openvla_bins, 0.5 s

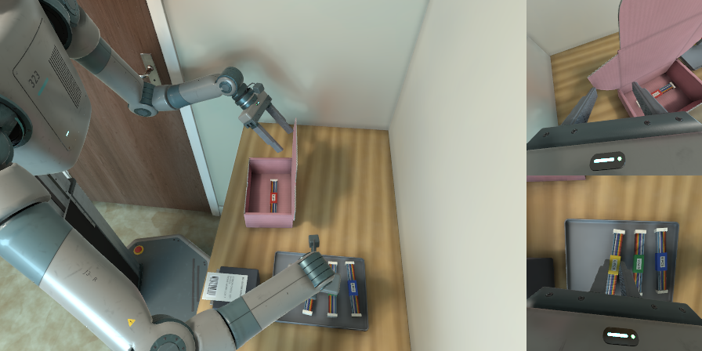R 137 312 1000, 11 40 91, 97 16 -18, 23. L 69 -123 1188, 67 65 36, -40 72 -56, 84. Base. Camera 1794, -5 -62 -78

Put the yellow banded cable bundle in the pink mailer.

93 73 96 128 122 118 38 128 128 128 128 128 128 167 128 128 128
